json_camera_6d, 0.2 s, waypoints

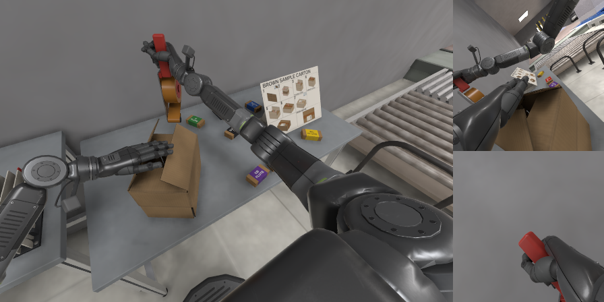R -273 -330 586, -99 -10 -6, 7 -91 42, 0, tips 31 60 109, 20 44 115, 6 31 76, -9 26 75, -24 27 73. L -232 70 542, 35 44 83, -74 67 -4, 29, tips 55 -104 74, 27 -143 97, 5 -153 102, -18 -145 97, -39 -121 88. Base. Head -32 46. Camera 671, 1 -68 -73
{"right": {"position": [-0.273, -0.330, 0.586], "rotation": [0.099, -0.408, -0.908, 0.070, -0.907, 0.415], "gripper": 0.000, "thumb": [0.031, 0.060, 0.109], "index": [0.020, 0.044, 0.115], "middle": [0.006, 0.031, 0.076], "ring": [-0.009, 0.026, 0.075], "little": [-0.024, 0.027, 0.073]}, "left": {"position": [-0.232, 0.070, 0.542], "rotation": [0.575, 0.595, -0.561, -0.738, 0.673, -0.043], "gripper": 0.029, "thumb": [0.055, -0.104, 0.074], "index": [0.027, -0.143, 0.097], "middle": [0.005, -0.153, 0.102], "ring": [-0.018, -0.145, 0.097], "little": [-0.039, -0.121, 0.088]}, "base": [0.000, 0.000, 0.000], "head": [-0.560, 0.803]}

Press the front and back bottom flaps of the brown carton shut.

{"right": {"position": [-0.273, -0.330, 0.586], "rotation": [0.083, -0.409, -0.909, 0.064, -0.908, 0.415], "gripper": 0.000, "thumb": [0.021, 0.073, 0.102], "index": [0.019, 0.033, 0.108], "middle": [0.006, 0.031, 0.069], "ring": [-0.008, 0.026, 0.071], "little": [-0.024, 0.026, 0.068]}, "left": {"position": [-0.229, 0.090, 0.566], "rotation": [0.561, 0.605, -0.566, -0.739, 0.673, -0.013], "gripper": 0.030, "thumb": [0.055, -0.104, 0.074], "index": [0.027, -0.143, 0.097], "middle": [0.005, -0.153, 0.102], "ring": [-0.017, -0.145, 0.098], "little": [-0.040, -0.123, 0.085]}, "base": [0.000, 0.000, 0.000], "head": [-0.558, 0.803]}
